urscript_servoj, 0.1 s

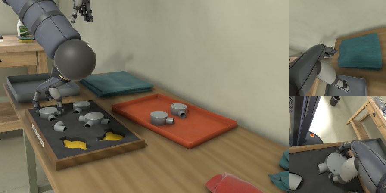R joints -18 53 -23 126 71 -67 -71, 220 -191 41, 0 -1 -100, -23 97 0, 61, tips 15 8 124, 24 84 125, 6 84 125, -10 43 56, -22 42 51. L joints 86 3 -79 91 49 -97 81, 541 -95 337, 0 0 -100, -100 0 0, 96, tips 15 12 123, 21 -106 124, 4 -106 125, -13 -107 122, -28 -104 102. Torso joints 812. Base. Camera -498 -926 433, 85 42 -32, 45 -89 4
servoj([-0.3087, 0.9319, -0.4074, 2.2078, 1.2326, -1.1718, -1.2332]) # right
rq_move(93) # right
set_thumb([0.015, 0.008, 0.124]) # right
set_index([0.024, 0.084, 0.125]) # right
set_middle([0.006, 0.084, 0.125]) # right
set_ring([-0.010, 0.043, 0.056]) # right
set_little([-0.022, 0.042, 0.051]) # right
servoj([1.4991, 0.0512, -1.3704, 1.5818, 0.8498, -1.6964, 1.4083]) # left
rq_move(0) # left
set_thumb([0.015, 0.012, 0.123]) # left
set_index([0.021, -0.106, 0.124]) # left
set_middle([0.004, -0.106, 0.125]) # left
set_ring([-0.013, -0.107, 0.122]) # left
set_little([-0.028, -0.104, 0.102]) # left
set_torso([0.812])
set_base([0.000, 0.000, 0.0000])

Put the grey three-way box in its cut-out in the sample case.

servoj([-0.3085, 0.9327, -0.4071, 2.2092, 1.2322, -1.1724, -1.2313]) # right
rq_move(73) # right
set_thumb([0.015, 0.003, 0.124]) # right
set_index([0.024, 0.090, 0.125]) # right
set_middle([0.006, 0.090, 0.125]) # right
set_ring([-0.010, 0.043, 0.057]) # right
set_little([-0.021, 0.041, 0.051]) # right
